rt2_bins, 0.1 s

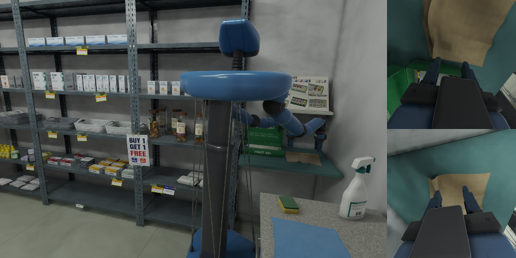R 704 -337 86, 1 -3 -100, -89 -45 0, 53. L 626 -161 86, 4 -8 -100, -89 -45 0, 53. Base. Camera -1097 -694 594, 72 66 -23, 68 -74 2

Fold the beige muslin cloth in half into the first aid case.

0 128 128 122 128 128 128 112 128 128 122 128 128 128 111 128 128 128
